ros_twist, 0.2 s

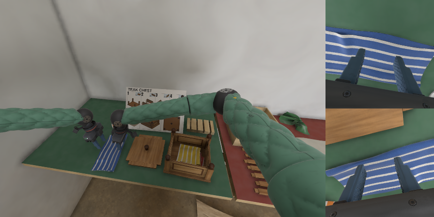R 691 166 74, 3 14 -99, -96 28 1, 47. L 724 290 63, -5 -17 -98, 97 -26 0, 48. Camera 153 -6 723, 79 -10 -60, -13 -99 0

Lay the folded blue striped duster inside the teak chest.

right_twist: {linear: {x: 0.001, y: 0.002, z: -0.031}, angular: {x: -0.01, y: -0.04, z: 0.07}}
right_gripper: {position: 0.047}
left_twist: {linear: {x: -0.006, y: 0.004, z: -0.027}, angular: {x: 0.00, y: 0.00, z: 0.00}}
left_gripper: {position: 0.048}
